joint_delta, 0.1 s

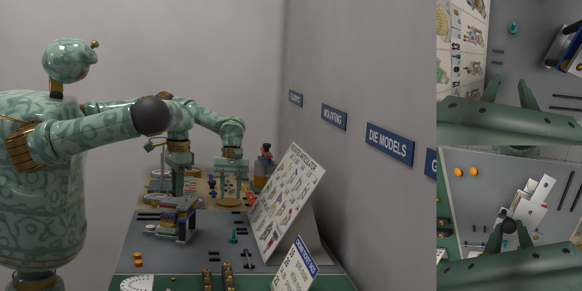R joints 118 18 -103 104 -102 94 -144, 431 -30 1011, 0 0 -100, -32 95 0, 29. L joints 111 17 -114 65 -85 83 -79, 599 93 962, -2 -19 -98, -100 10 0, 39. Torso joints 295. Base. Camera 441 -1476 1426, 7 98 -19, 100 -7 3

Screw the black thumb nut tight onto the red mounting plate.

R491446510492503485455489 B500500500
